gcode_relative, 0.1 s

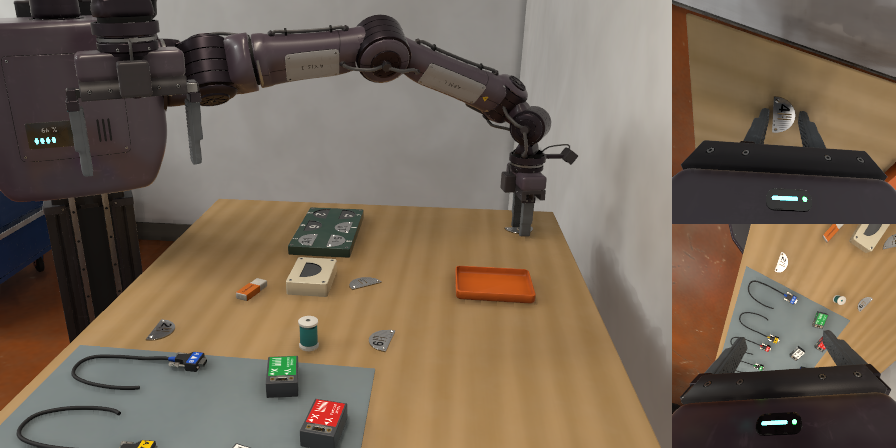R 436 81 298, 0 0 -100, 0 100 0, 110. L 192 820 10, 0 0 -100, 94 -33 0, 42. Base. Camera 1172 36 487, -87 33 -36, 36 93 -2

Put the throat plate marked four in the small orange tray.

T2 G91 G1 X0.0 Y-0.4 Z0.2 A0.0 B0.0 C0.0 S26.0
